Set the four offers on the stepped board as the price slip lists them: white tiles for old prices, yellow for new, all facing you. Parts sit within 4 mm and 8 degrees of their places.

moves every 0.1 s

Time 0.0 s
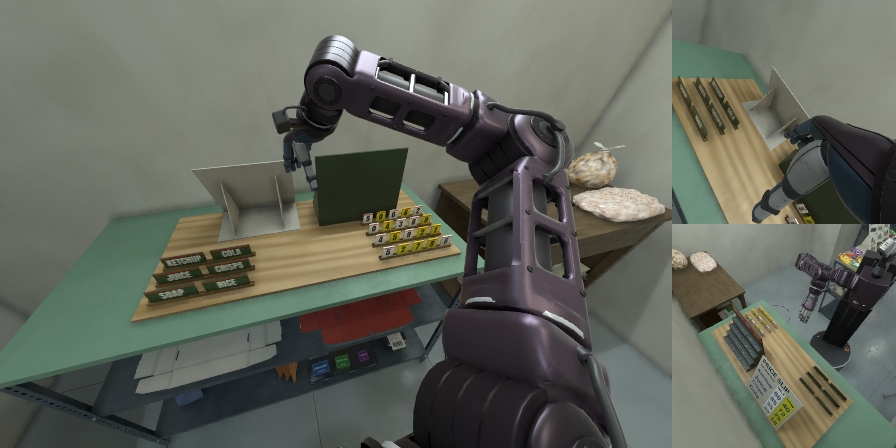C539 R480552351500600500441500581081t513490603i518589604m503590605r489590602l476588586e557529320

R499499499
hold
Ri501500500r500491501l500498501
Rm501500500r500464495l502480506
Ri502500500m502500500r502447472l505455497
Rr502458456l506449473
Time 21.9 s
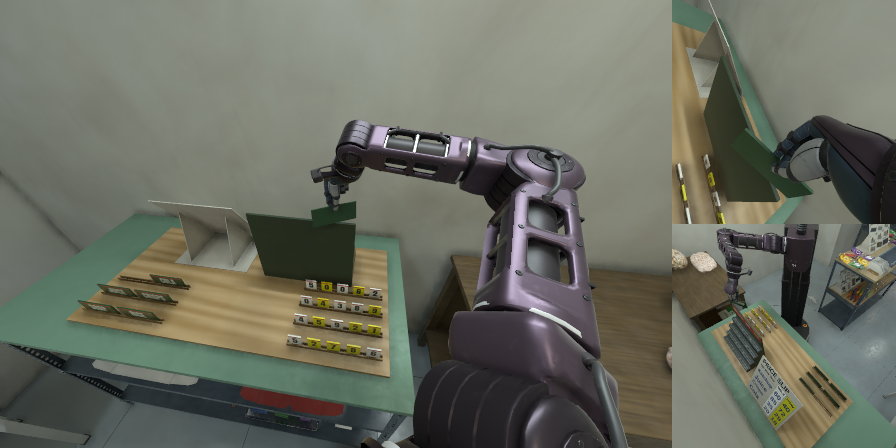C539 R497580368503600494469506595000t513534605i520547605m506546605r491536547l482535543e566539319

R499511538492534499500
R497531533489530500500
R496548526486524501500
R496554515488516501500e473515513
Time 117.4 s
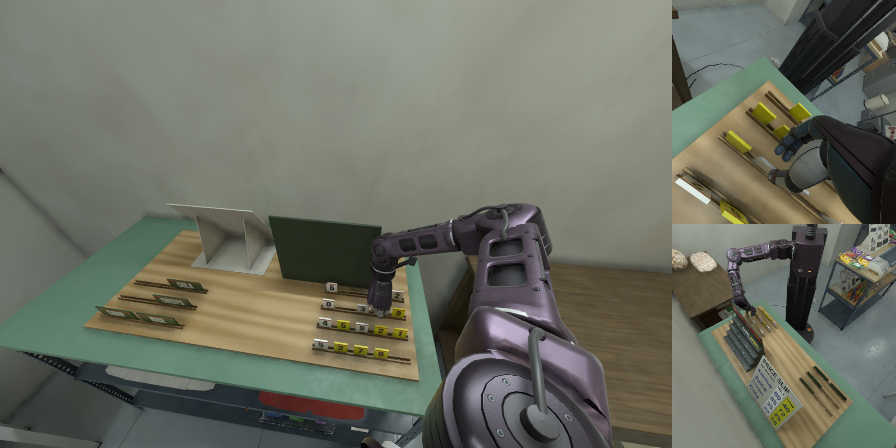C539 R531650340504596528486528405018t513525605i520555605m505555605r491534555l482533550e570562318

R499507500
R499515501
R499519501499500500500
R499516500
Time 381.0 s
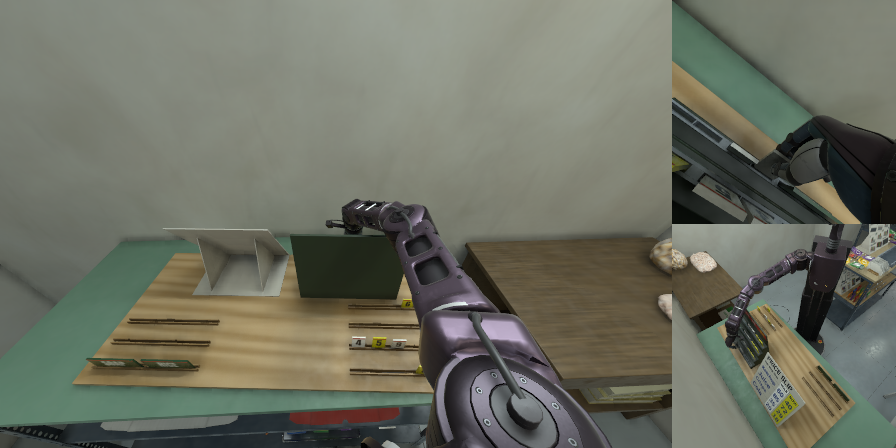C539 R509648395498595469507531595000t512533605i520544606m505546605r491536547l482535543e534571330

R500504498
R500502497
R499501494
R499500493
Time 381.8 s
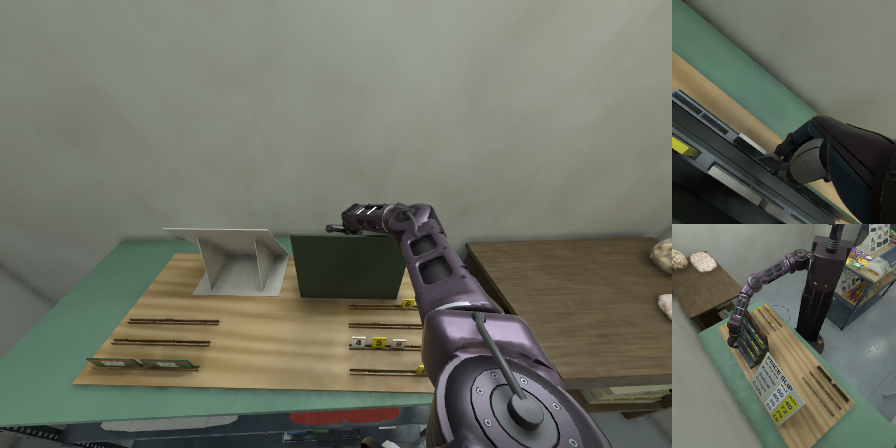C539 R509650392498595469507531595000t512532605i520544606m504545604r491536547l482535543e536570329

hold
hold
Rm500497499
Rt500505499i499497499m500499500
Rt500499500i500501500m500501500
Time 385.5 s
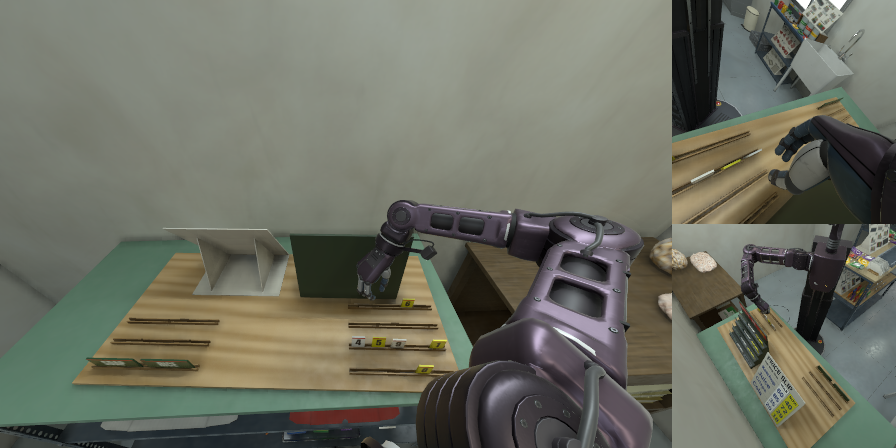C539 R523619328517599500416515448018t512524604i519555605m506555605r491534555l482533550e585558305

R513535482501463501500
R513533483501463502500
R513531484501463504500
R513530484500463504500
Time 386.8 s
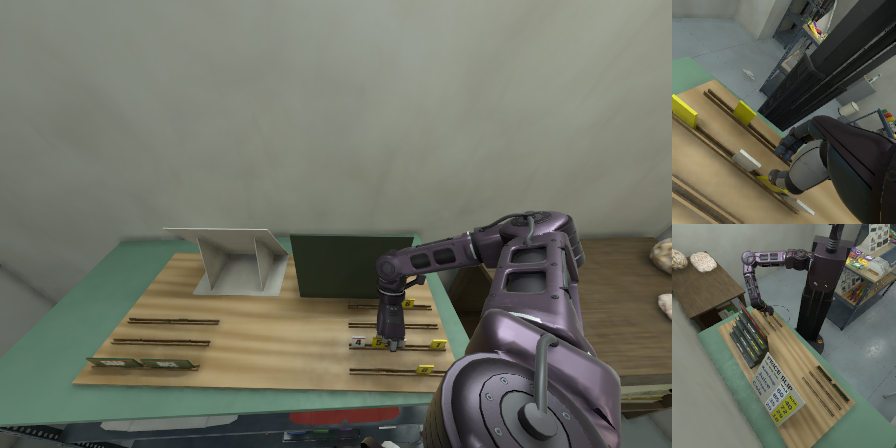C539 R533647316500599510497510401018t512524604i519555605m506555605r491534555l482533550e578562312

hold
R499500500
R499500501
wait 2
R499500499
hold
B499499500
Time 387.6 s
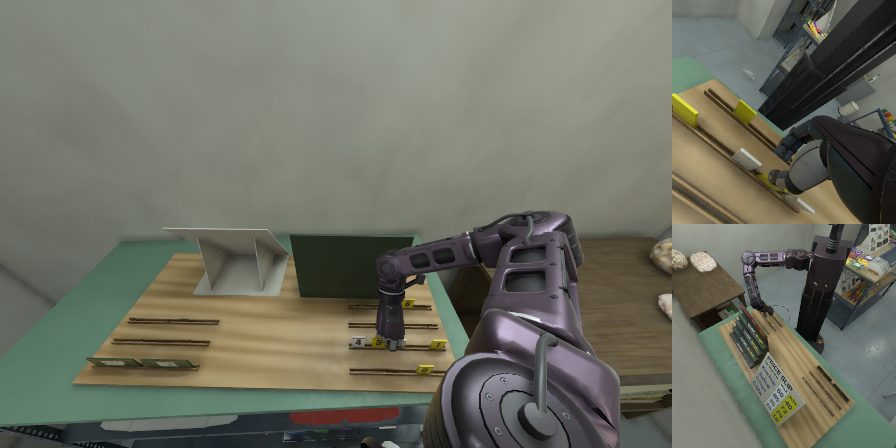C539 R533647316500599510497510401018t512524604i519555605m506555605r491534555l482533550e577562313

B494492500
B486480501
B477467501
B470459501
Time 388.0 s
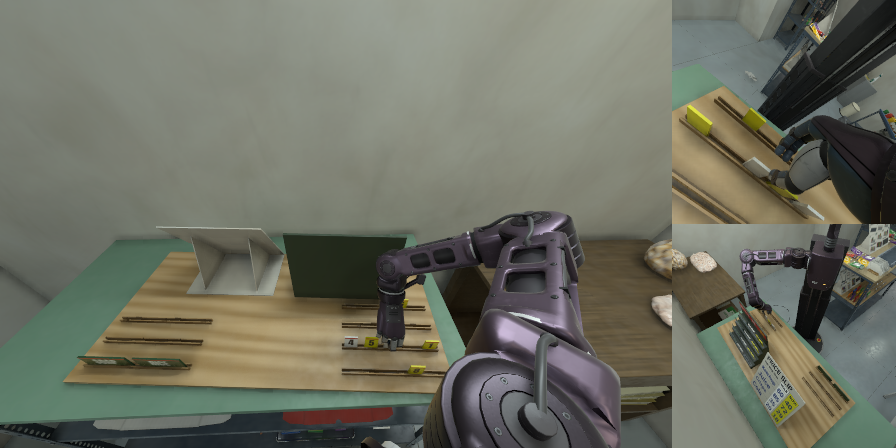C539 R535647316501599510497510401018t512524604i519555605m506555605r491534555l482533550e580562312

B468456500
B470459500
B475465501
B482476501
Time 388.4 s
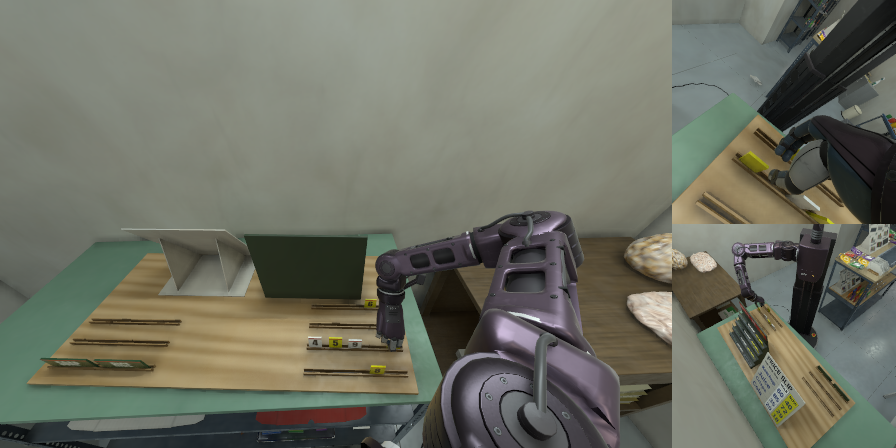C539 R532647316500599510497510401018t512524604i519555605m506555605r491534555l482533550e576562313

B492489500
hold
hold
hold
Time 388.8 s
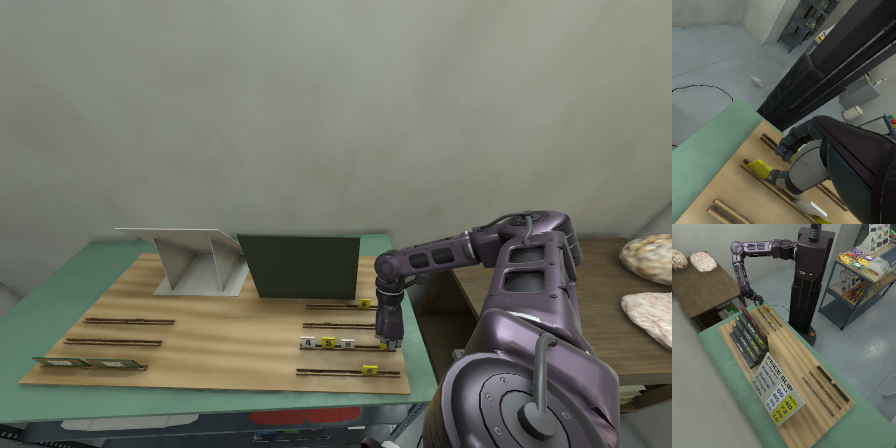C539 R533647316500599510497510401018t512524604i519555605m506555605r491534555l482533550e578562313

hold
hold
hold
hold
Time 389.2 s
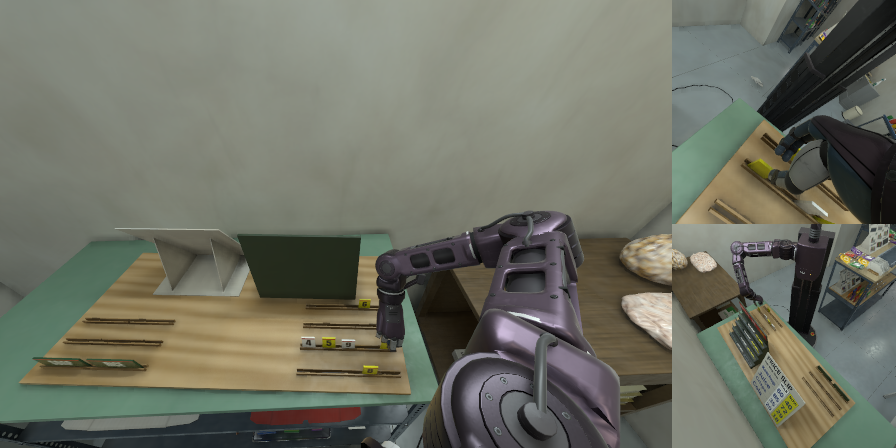C539 R533647316500599510497510401018t512524604i519555605m506555605r491534555l482533550e577562313

hold
R499506499
R499513499
R499520498
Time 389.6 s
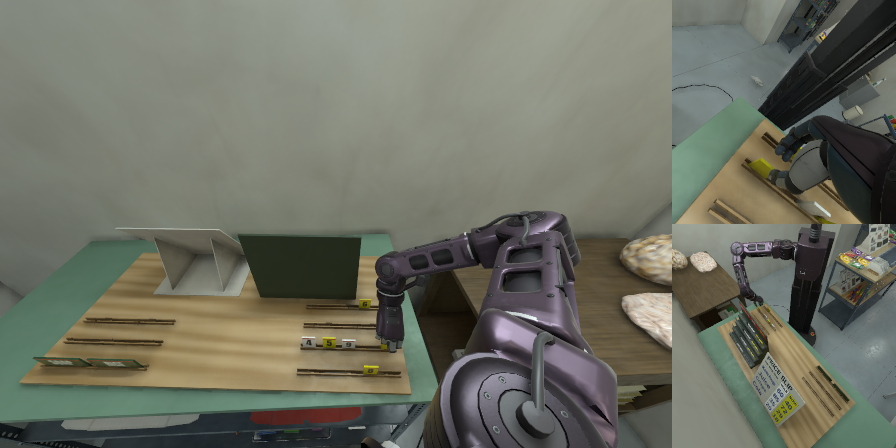C539 R533650316500599510497510401018t512524604i519555605m506555605r491534555l482533550e576562314

R498523498
R498521499
R499516499
R499508499
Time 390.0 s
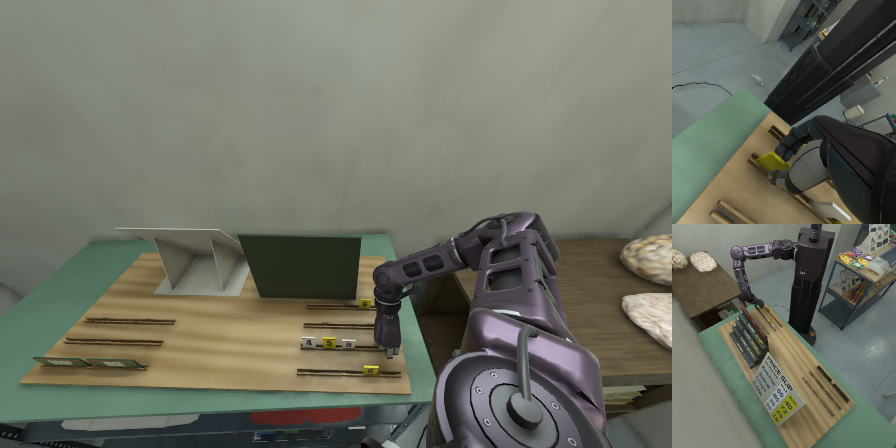C539 R533657316500600510497510401018t512524604i519555605m506555605r491534555l482533550e572565316

hold
hold
Rt500504500i500496500m500496500
R499500499
Rt500504500i500496500m500496500
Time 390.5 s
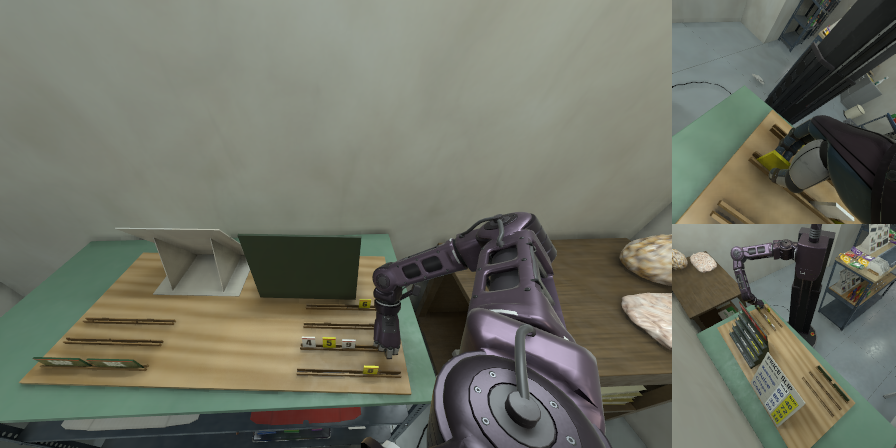C539 R533658316500599510497510401012t512527604i520552605m506552605r491534555l482533550e572565316

Rt500504500i500496500m500496500
Ri500496500m500496500
Rt500504500i500496500m500496500
Rt500504500i500496500m500495500
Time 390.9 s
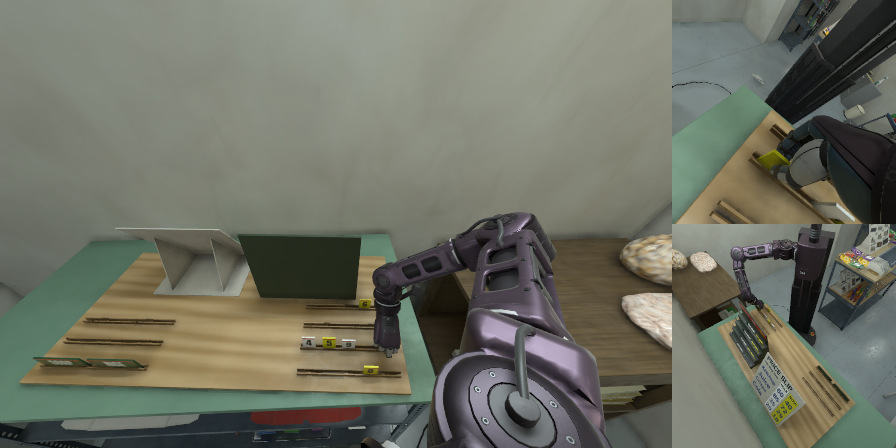C539 R533659316500599510497510401004t512531604i520548605m506547605r491534555l482533550e572566316

Rt500504500i500496500m500495500
R500499499t500499500i500495500m499500500
R500494499t501505498i500499499m499499499
R500487499t501510496i499498498m499497498r500500498l500500498
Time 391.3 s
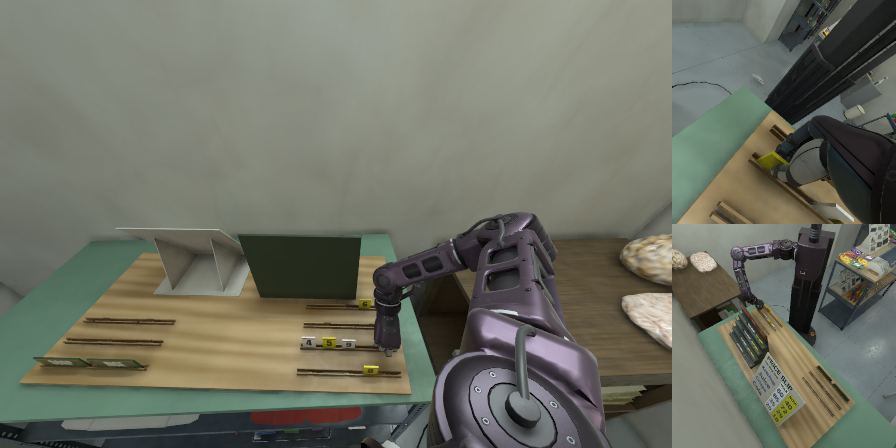C539 R533658316500599510497510401002t512531605i520545606m505546605r491534555l482533550e572565316

R499477500501500500500t501512496i499498498m500496498
R499470500502500500500t501510497i499496499m500495498r500500497
R499467499504500499500i499495498l501500498
R499467498506500499500t501508497r500500498
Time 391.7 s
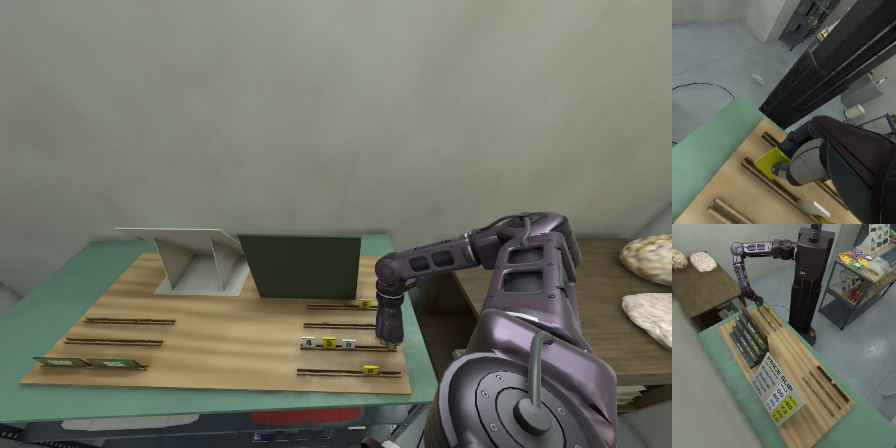C539 R533647316500599513497513401000t513533604i520546605m505546605r491534552l482533547e578562312

R499475498508500500500r500500498l500500498
R499484499508500500500
R499493499505500500500r500500498l500500498
hold
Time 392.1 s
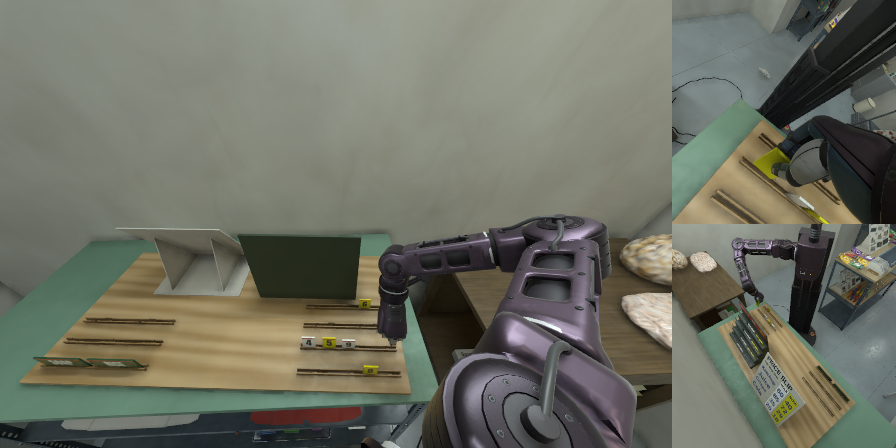C539 R533640316500597522498522403000t513533604i520546605m505545605r492534550l482533545e583560308

Rt500509497r500501498l500501498
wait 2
Rr500501499l500501499
hold
R500500499
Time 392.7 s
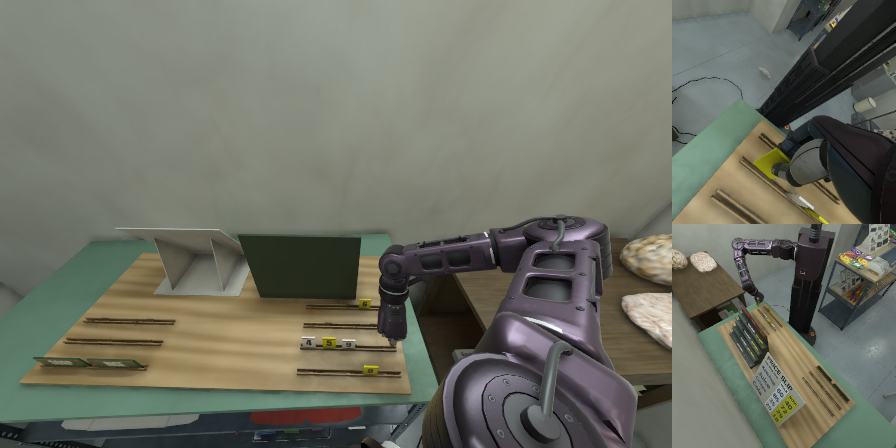C539 R533640316500597522498522403000t512533604i520546605m505545605r492535548l482535543e583560308

hold
hold
R499500499
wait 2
B503503503
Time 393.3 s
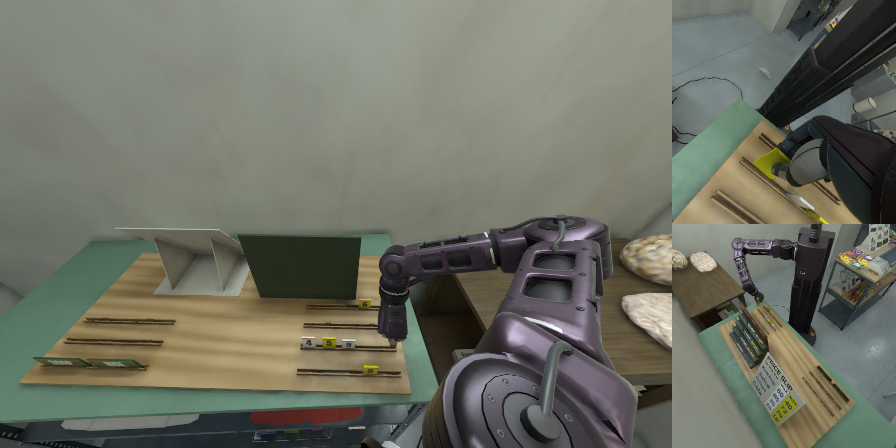C539 R533640316500597522498522403000t512533604i520546605m505545605r492535548l481535543e583560307

B510513513
B520525527
B528535538
B531540543
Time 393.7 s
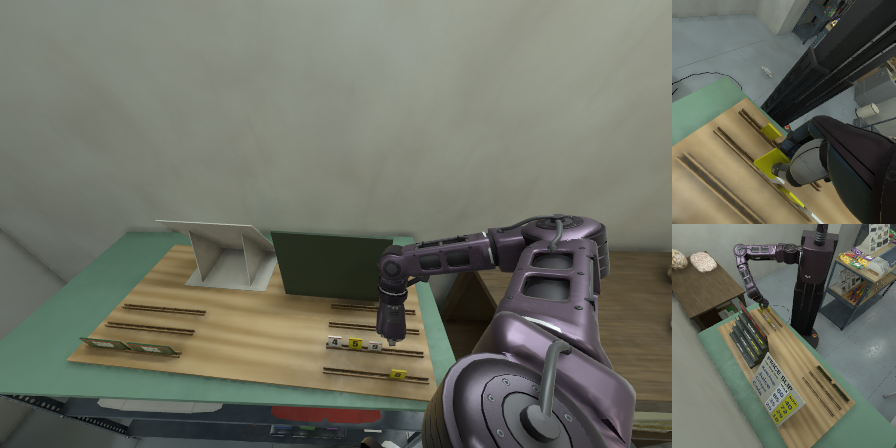C539 R531640316500597522498522403000t512533604i520546605m505545605r492535548l481535543e581560308

R497500500500500499500 B530539541
B525532534
B516520521
B506508509
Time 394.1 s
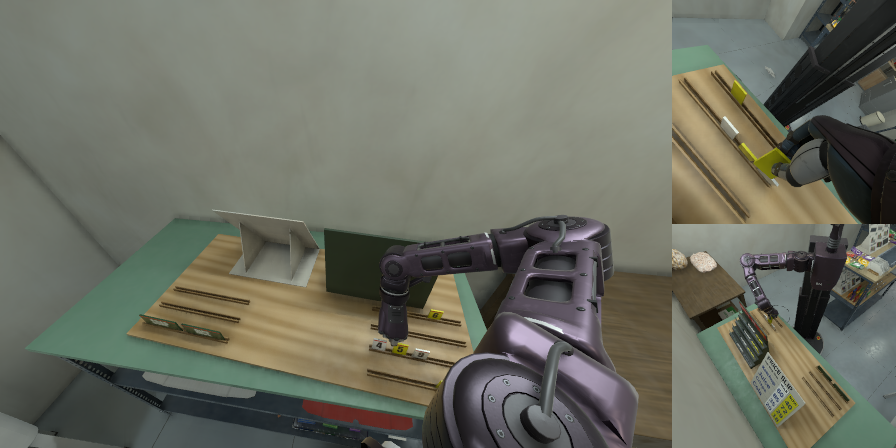C539 R534640315501597522498522403000t512533604i520546605m505545605r492535548l481535543e586560307

hold
hold
hold
R495499500t500508498i499496499m500495497r500501499
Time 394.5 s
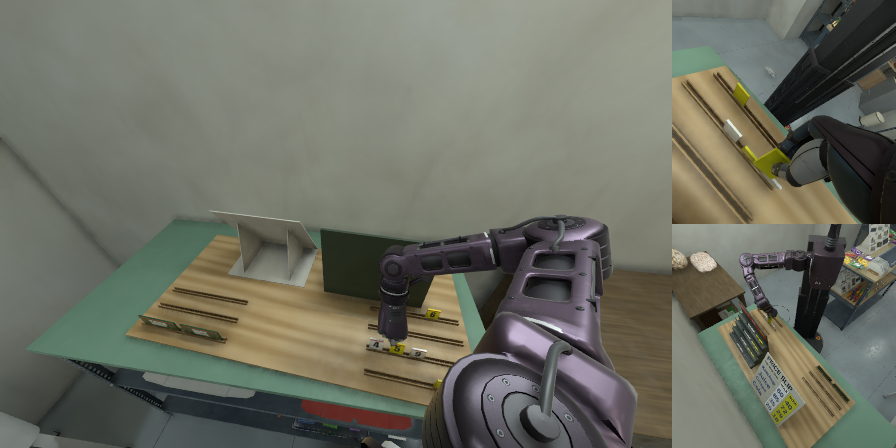C539 R533640316501597522497522403000t512533604i520546605m505545605r492535548l481535543e582560308

hold
hold
hold
hold
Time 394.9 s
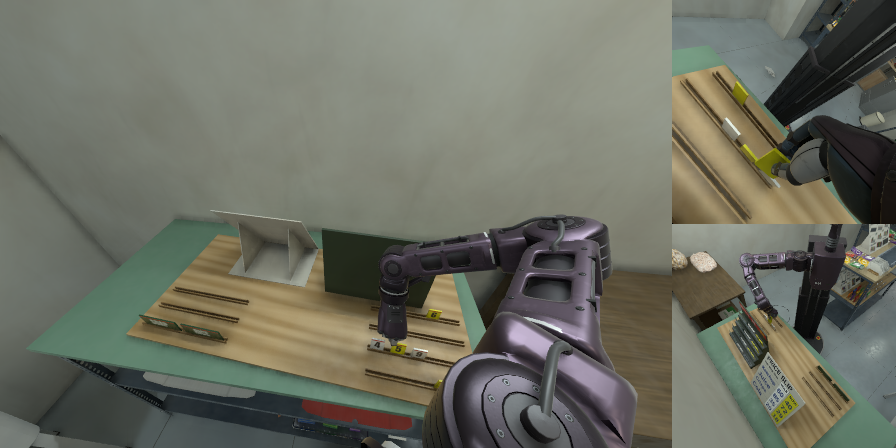C539 R533640316501597522498522403000t512533605i519546605m506545605r492536547l482535542e583560308

hold
hold
R494494502500504499500
R489489505499509498500
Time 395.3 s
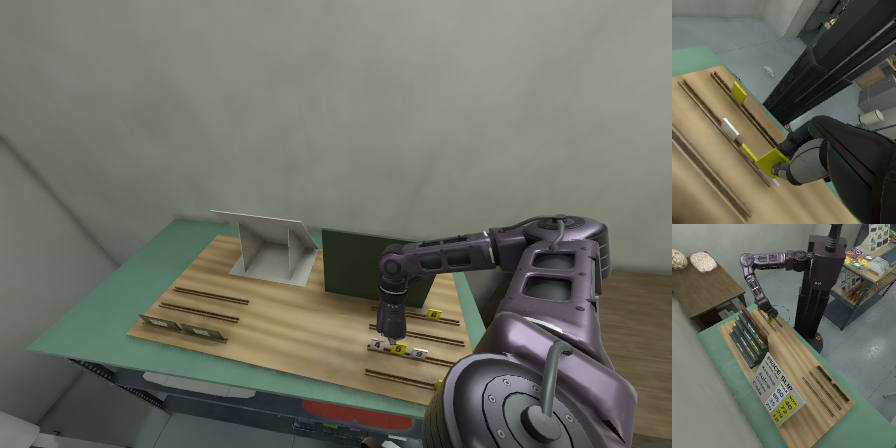C539 R532640316501597522496522403000t512533605i519546605m506545605r492536547l482535542e583560308

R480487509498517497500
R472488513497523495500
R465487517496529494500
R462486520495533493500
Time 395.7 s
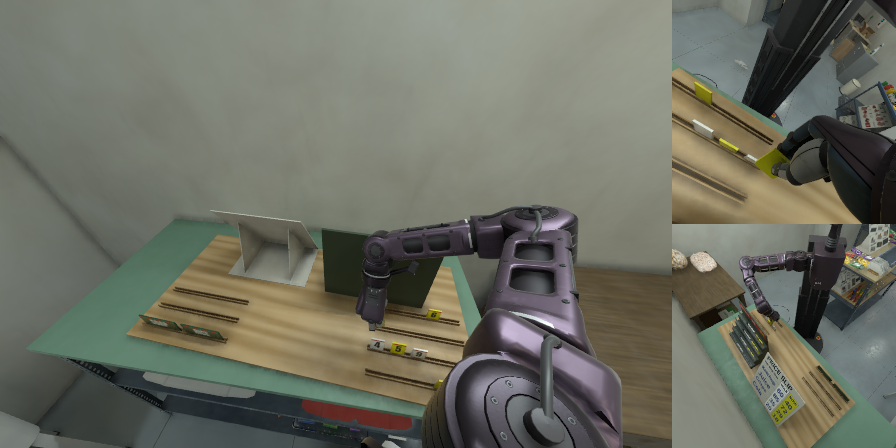C539 R521634321515598515465519408000t512533605i519546605m506545605r492536547l482535542e577560313

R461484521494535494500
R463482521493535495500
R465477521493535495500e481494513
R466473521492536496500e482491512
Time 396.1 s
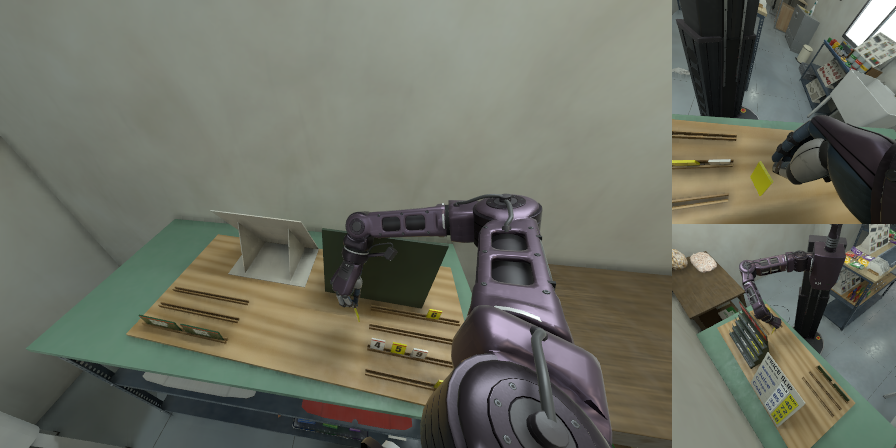C539 R508626329525597495428516433000t512536604i519544605m506543604r492536547l482535542e567559320

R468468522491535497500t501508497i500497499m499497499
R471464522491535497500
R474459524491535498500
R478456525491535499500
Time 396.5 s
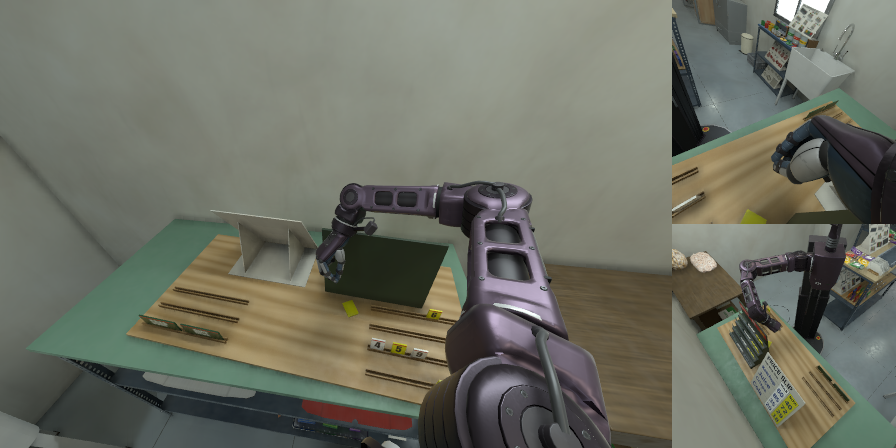C539 R497611338521594472405513472000t512537603i520543605m505543604r492536547l482535542e563555323

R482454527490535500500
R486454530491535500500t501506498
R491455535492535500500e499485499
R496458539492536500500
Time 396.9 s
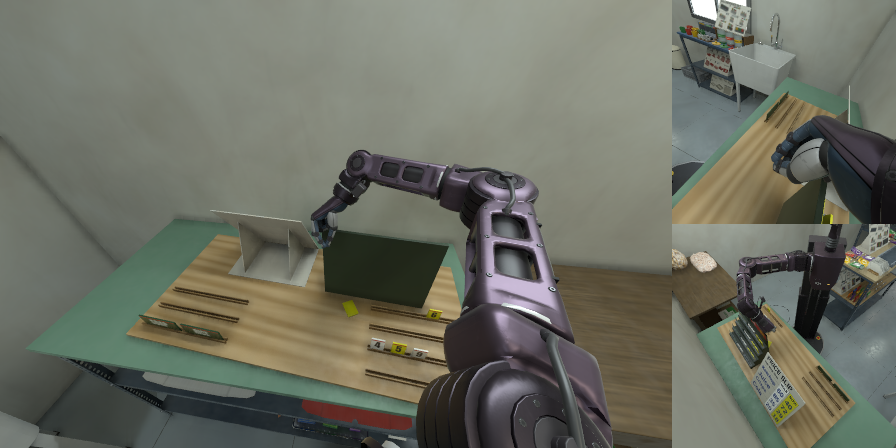C539 R491593351503589454402512517000t512537603i520543605m505543604r492536547l482535542e561550323

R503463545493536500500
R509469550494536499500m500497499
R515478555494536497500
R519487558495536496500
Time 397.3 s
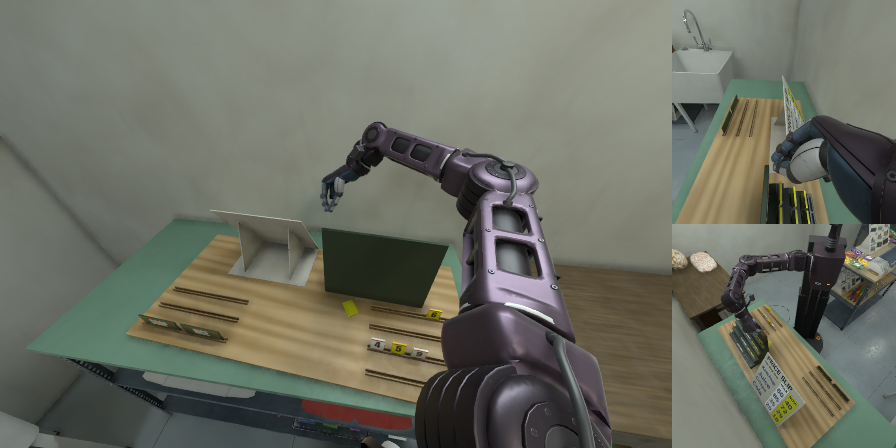C539 R495582371480584450422518560000t512537603i520543605m505543604r492536547l482535542e559546324

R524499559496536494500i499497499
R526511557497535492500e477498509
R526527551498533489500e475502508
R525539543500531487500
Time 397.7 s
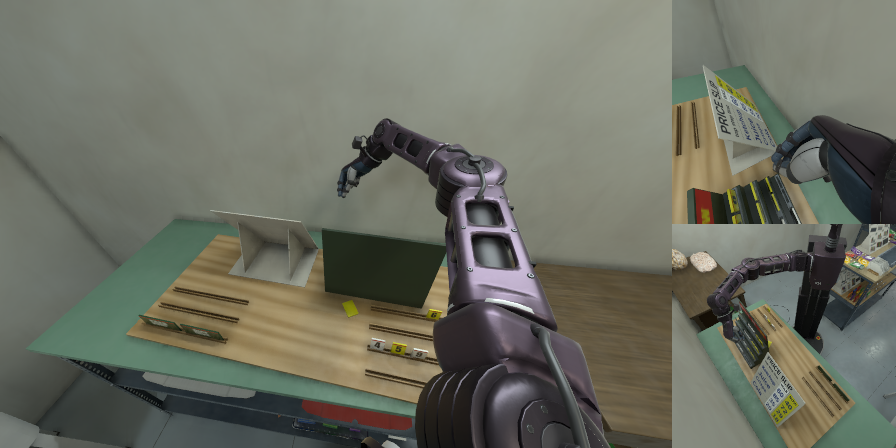C539 R504588393468585458459528587000t512537604i519543605m505543604r492536547l482535542e550545327

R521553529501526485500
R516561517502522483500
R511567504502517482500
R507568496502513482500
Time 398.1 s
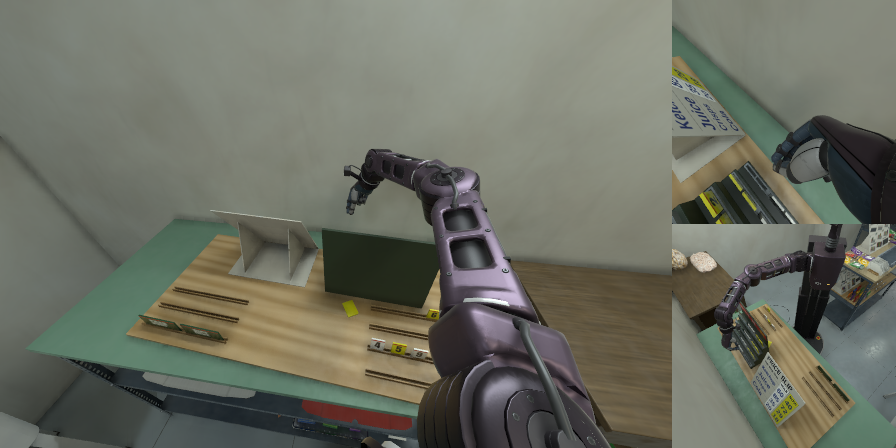C539 R510611400476591467492532595000t512537604i519543605m505543604r492536547l482535542e546551329

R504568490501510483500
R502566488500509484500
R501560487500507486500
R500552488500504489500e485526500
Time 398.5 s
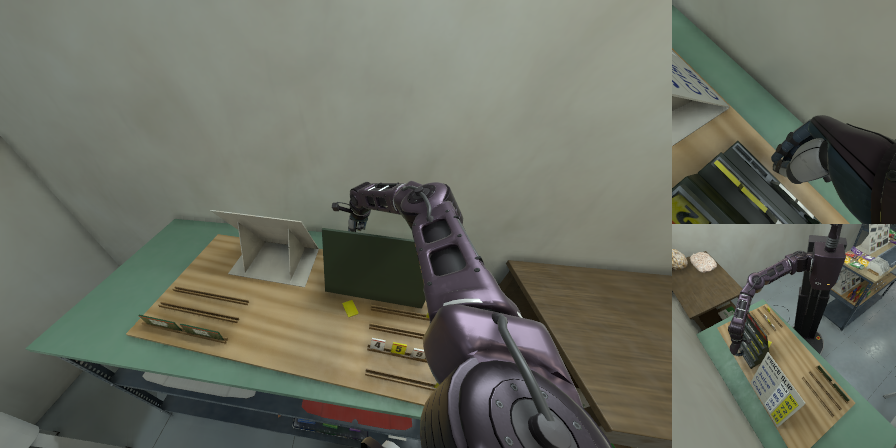C539 R512636396492595469509532594000t512537604i519543605m505543604r492536547l482535542e541559330

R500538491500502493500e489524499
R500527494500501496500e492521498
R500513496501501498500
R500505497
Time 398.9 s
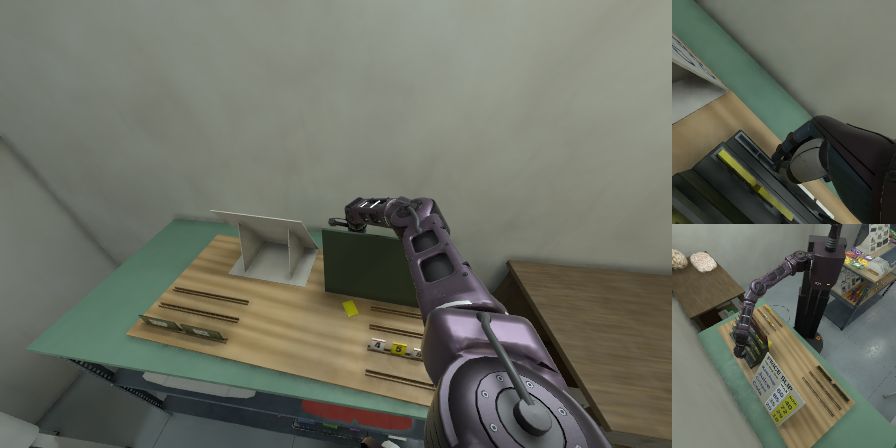C539 R512646394496595469512531594000t512537604i519543605m505543604r492536547l482535542e537567330

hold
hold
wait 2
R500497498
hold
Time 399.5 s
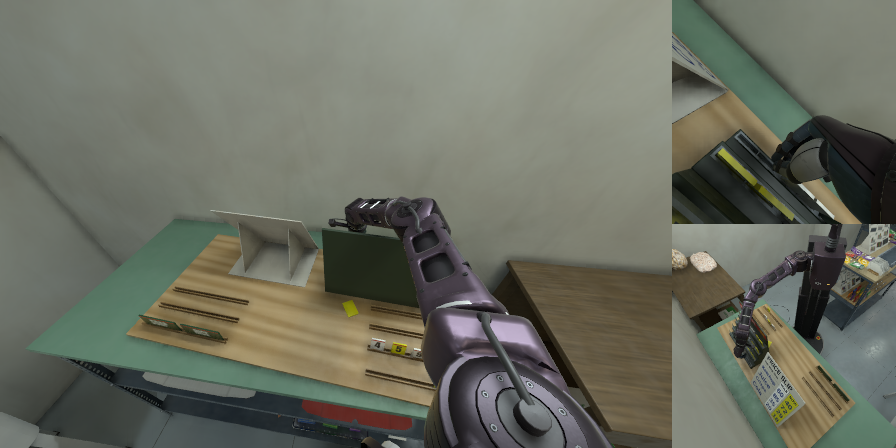C539 R512646394496595469512531594000t512537604i519543605m505543604r492536547l482535542e537567330

hold
hold
R499490499500498501500
R499478501500496502500t501502499i500501500m500501500r500499501l500500501
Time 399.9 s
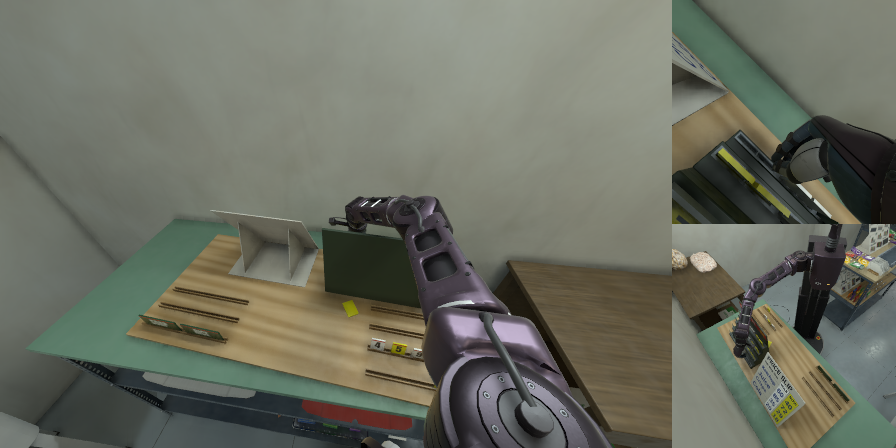C539 R512645394496595469511531594000t512537604i519543605m505543604r492536547l482535542e538566330

R500462502500492504500t500494500i501507500m500507500r500499503l501498505
R500451503499487505500t500488501i501511501m500511501r500497506l500499505
R499440501499481507500i500509501r500498507l501498505
R497434497499476509500l500499503
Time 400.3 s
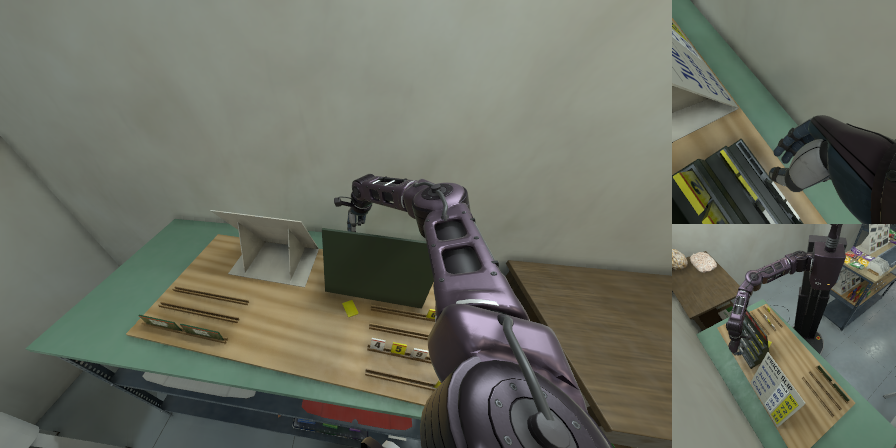C539 R512624395495594468489532594015t512526604i520554606m505553605r492533554l482533548e545559329

R495432488499471509500t500497500e523475493
R492434479500468509500l500500501e523475492
R488441465501465509500
R486450454501464508500
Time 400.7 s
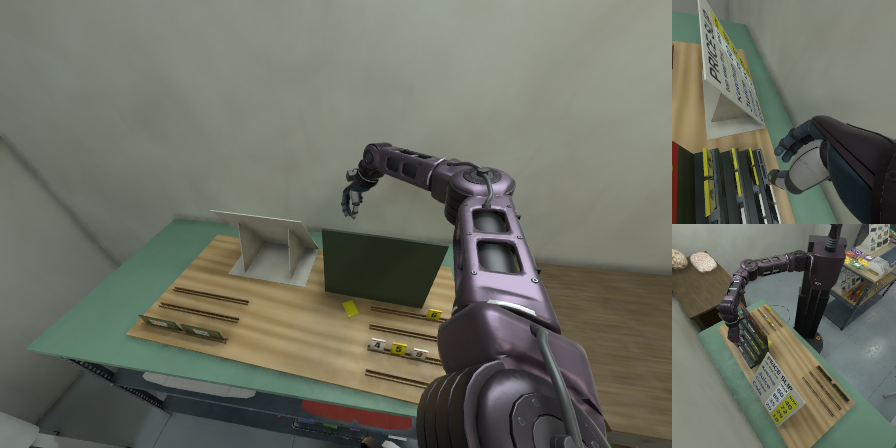C539 R508600386498594467447527580017t513524604i520554606m505554606r492533555l482533550e555550326

R485461443502463507500
R484472437503463506500
R484484433503463506500
R486495433502463505500
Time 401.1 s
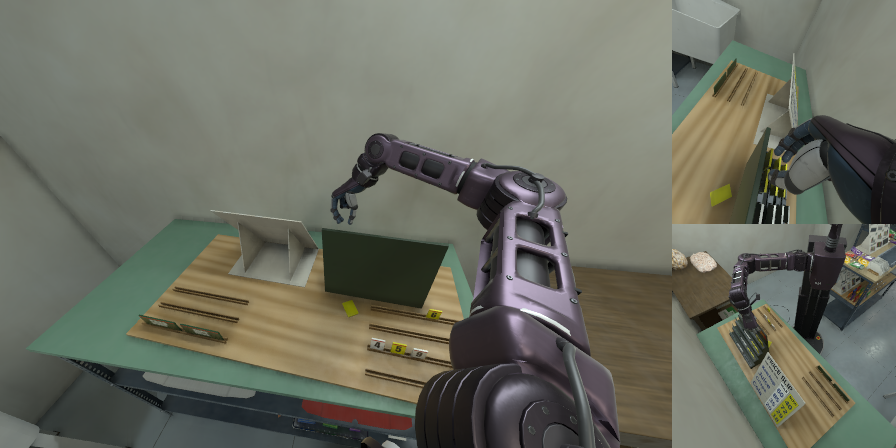C539 R503590363506596473413518546017t513524604i520554606m505554606r492533555l482533550e567549320

R490507435500462504500
R494518438500462502500
R498529443500462500500
R502536448500463499500
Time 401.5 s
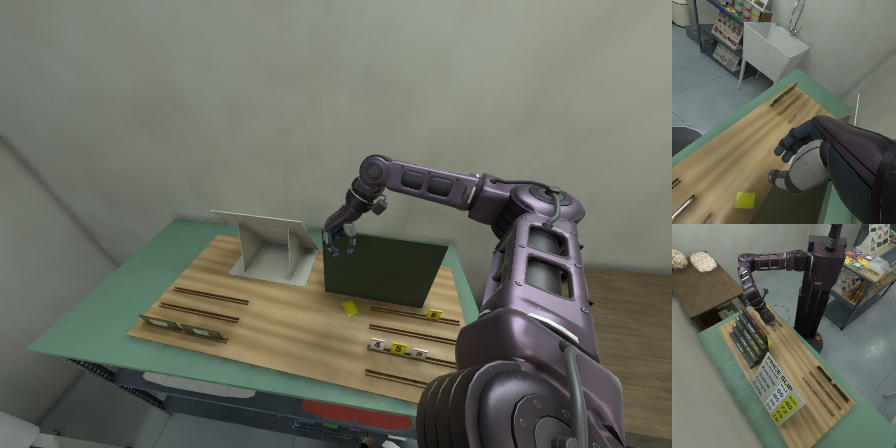C539 R502598340516597481401516498017t513524604i520554606m505554606r492533555l482533550e573552316

R506543452501462498500e502508498
R510546455502462498500e502507499
R514547457503462500500e503508498
R517546458503463501500
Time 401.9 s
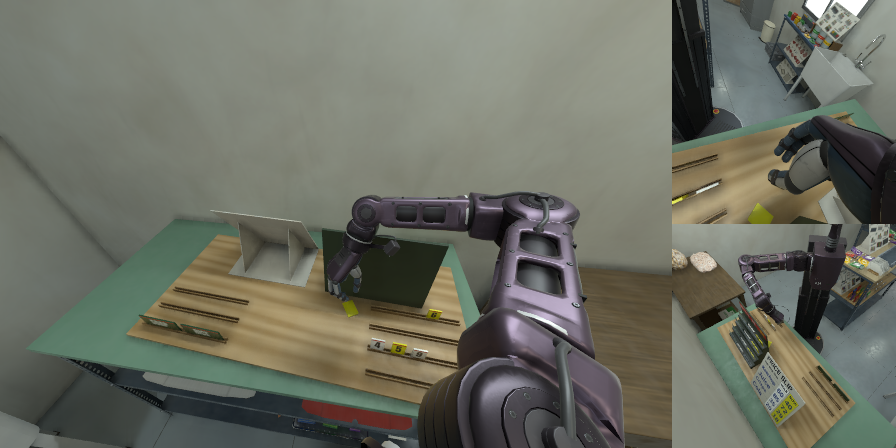C539 R507616324524597495415518450017t513524604i520554606m505554606r492533555l482533550e574555316

R520544459503463503500
R522541460503463505500
R524540461502464507500
R525538463501465508500
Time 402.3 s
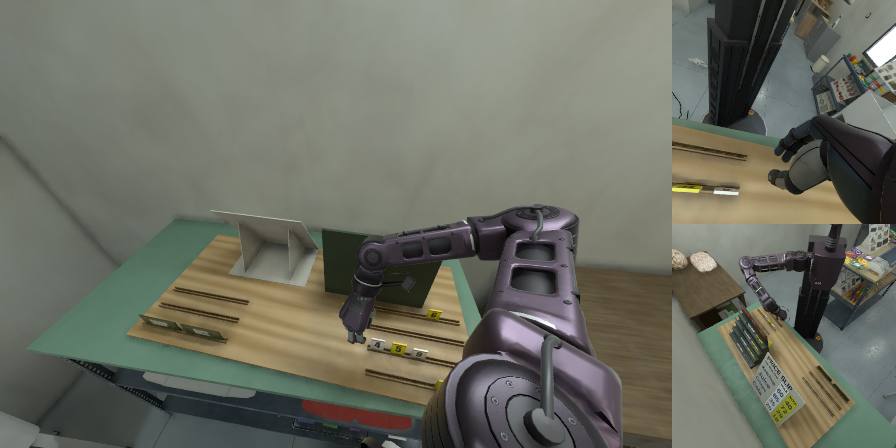C539 R515632309516598509448516416017t513524604i520554606m505554606r492533555l482533550e577559314

R524536465499467508500
R521533470498472508500
R515528479498480506500
R509522488499488503500
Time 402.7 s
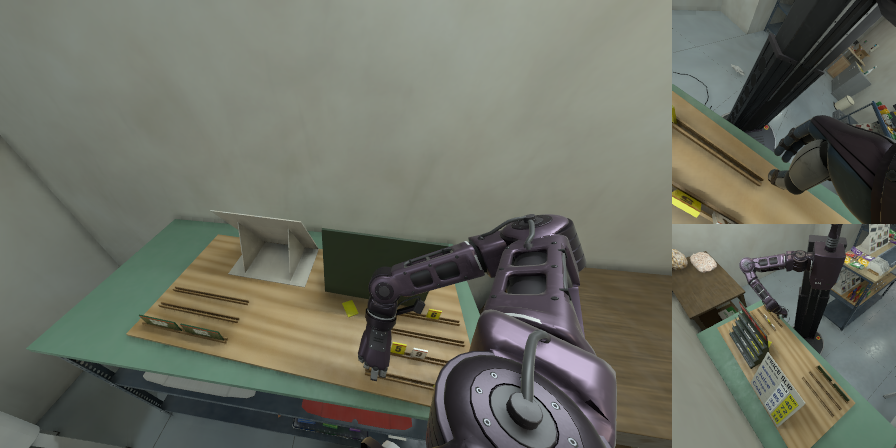C539 R522644300503599510476511404017t513524604i520554606m505554606r492533555l482533550e578563312

R504513495
R501505498500498500500
R499500499
hold
hold
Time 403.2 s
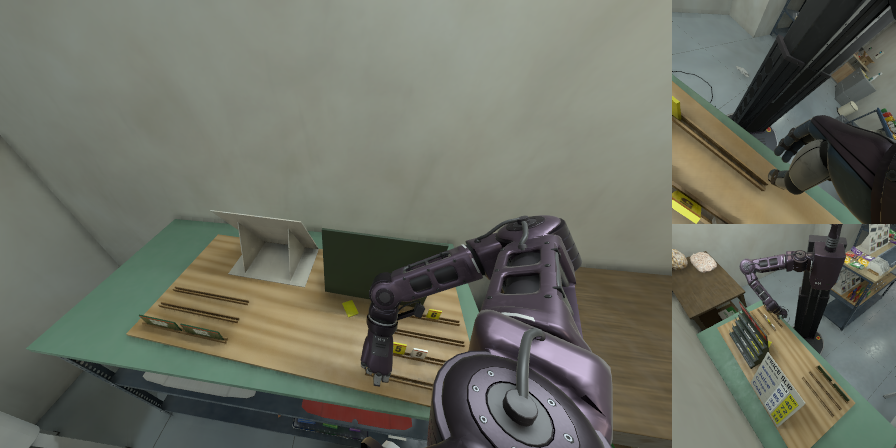C539 R523647298502599510481511402017t513524604i520554606m505554606r492533555l482533550e578564312

hold
hold
R498500501
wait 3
B499499500
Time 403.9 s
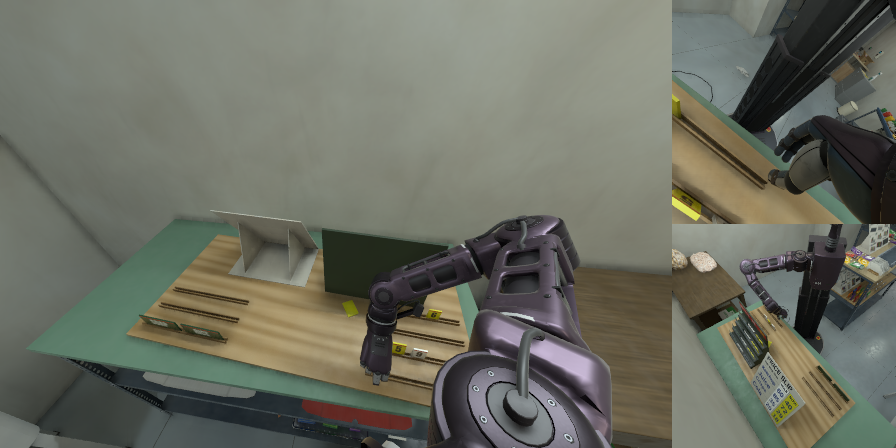C539 R523647299502599510481511402017t513524604i520554606m505554606r492533555l482533550e577564313

B494494500
B484485500
B474474500
B465466500
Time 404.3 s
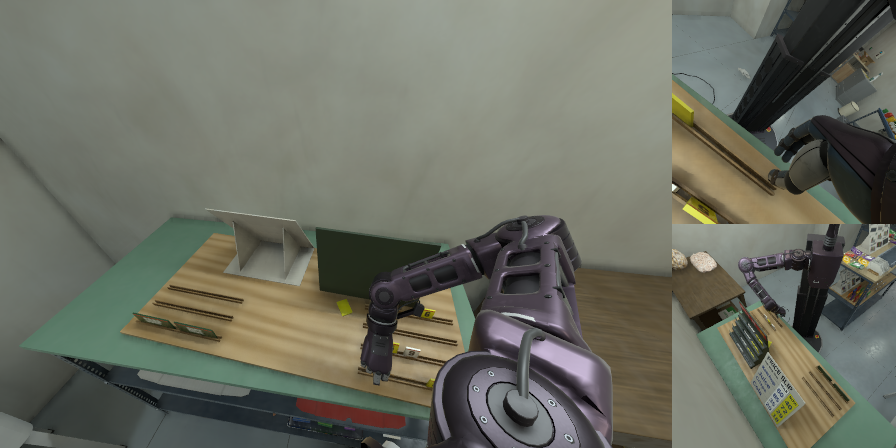C539 R524647299503599510481511402017t513524604i520554606m505554606r492533555l482533550e580564312

B461462500
B459461501
R498500499 B463464501
B470470500
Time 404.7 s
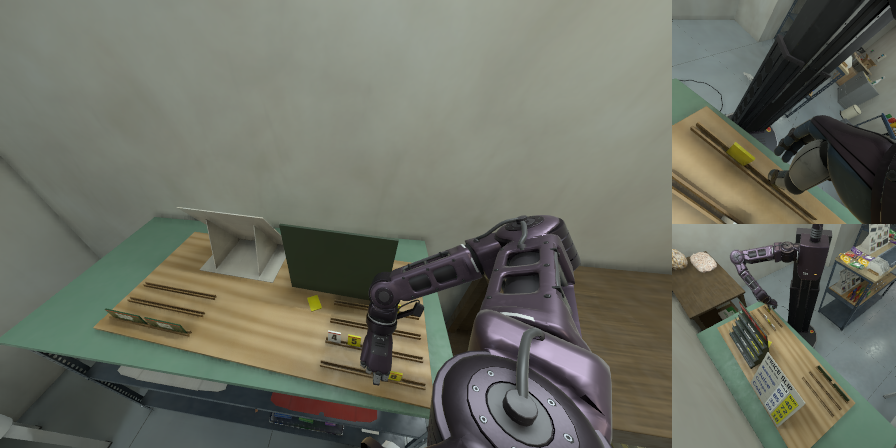C539 R523647299502599510481511402017t513524604i520554606m505554606r492533555l482533550e576564313

B479479500
B490490500
hold
hold
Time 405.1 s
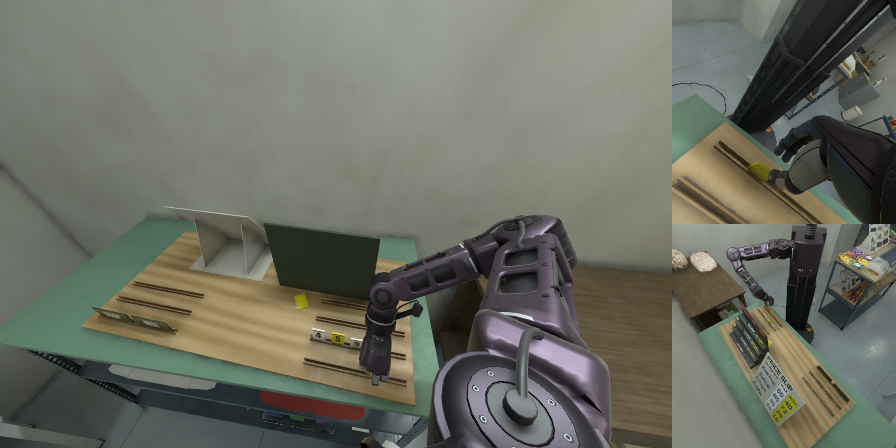C539 R522647299502599510481511402017t513524604i520554606m505554606r492533555l482533550e575564313

hold
hold
hold
hold
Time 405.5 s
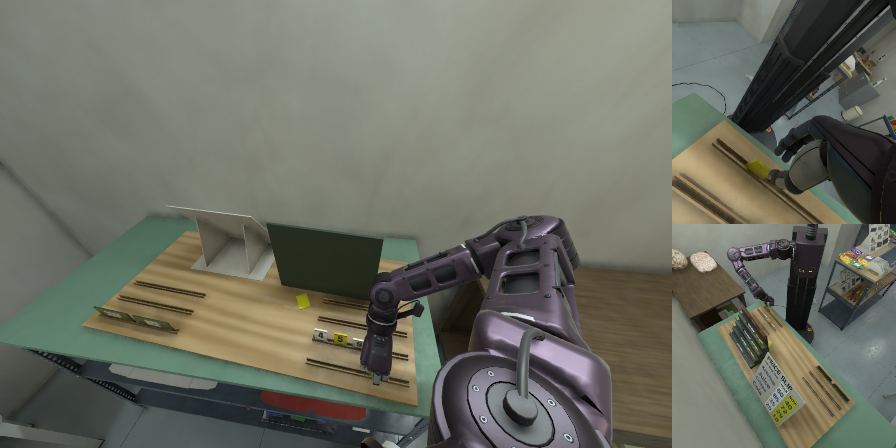C539 R523647299502599510481511402017t513524604i520554606m505554606r492533555l482533550e577564313

hold
hold
hold
hold
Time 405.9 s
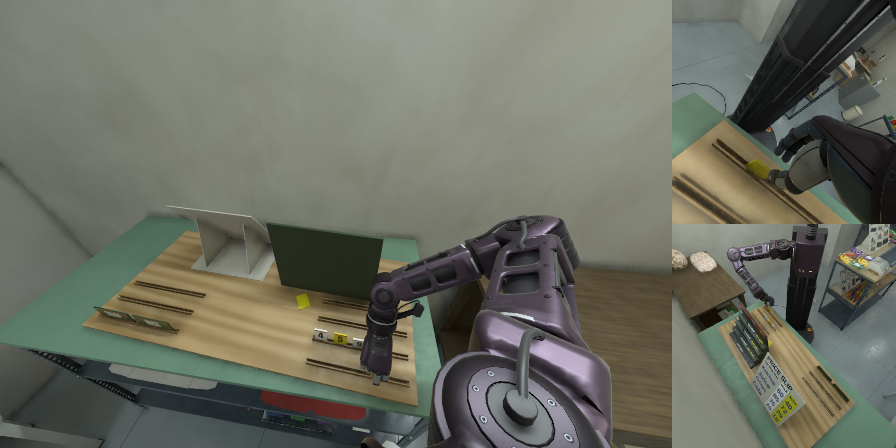C539 R523647299502599510481511402017t513524604i520554606m505554606r492533555l482533550e577564313

R500506500
R500513500
R501520500
R500523500
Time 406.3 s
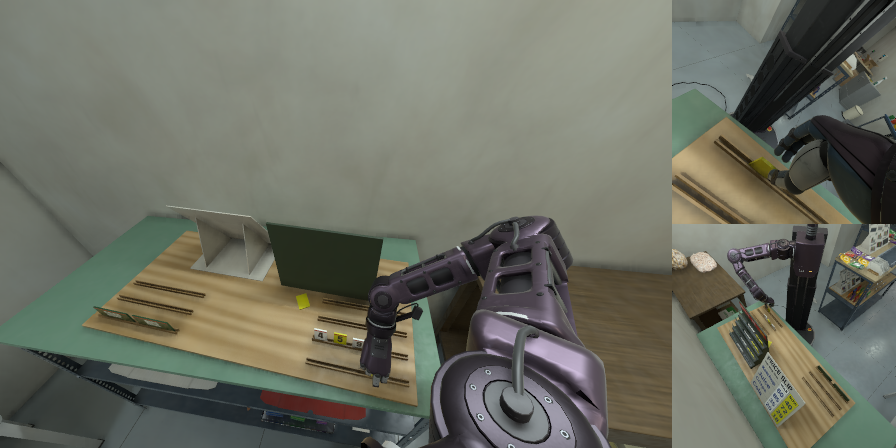C539 R523652299502599510481510402017t513524604i520554606m505554606r492533555l482533550e575565314

R500521499
R500515499
R500508499
hold
